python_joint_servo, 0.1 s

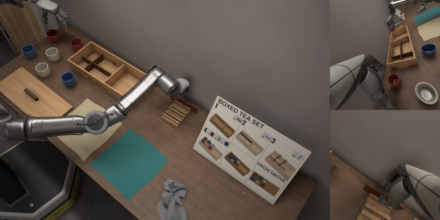R joints 68 53 -31 46 69 -71 -12, 826 -525 77, 0 1 -100, 98 19 0, 25, tips 15 30 135, 26 72 135, 7 70 135, -11 44 71. L joints 72 74 -42 118 98 -73 13, 599 220 203, 0 0 -100, -64 77 0, 104, tips 9 10 133, 25 -112 135, 6 -113 135, -11 -113 131. Torso joints 534. Base. Camera 181 -1182 1300, 36 43 -83, 75 -66 -2
right.servo_j([1.194, 0.920, -0.535, 0.795, 1.210, -1.244, -0.208])
right.gripper.move(0.025)
right.move_thumb(0.015, 0.030, 0.135)
right.move_index(0.026, 0.072, 0.135)
right.move_middle(0.007, 0.070, 0.135)
right.move_ring(-0.011, 0.044, 0.071)
left.servo_j([1.265, 1.296, -0.725, 2.055, 1.719, -1.265, 0.223])
left.gripper.move(0.104)
left.move_thumb(0.009, 0.010, 0.133)
left.move_index(0.025, -0.112, 0.135)
left.move_middle(0.006, -0.113, 0.135)
left.move_ring(-0.011, -0.113, 0.131)
torso.move(0.534)
base.move(0.000, 0.000, 0.000)

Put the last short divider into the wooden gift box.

right.servo_j([1.205, 0.906, -0.542, 0.756, 1.207, -1.226, -0.233])
right.move_middle(0.007, 0.071, 0.135)
left.servo_j([1.265, 1.294, -0.726, 2.052, 1.719, -1.266, 0.221])
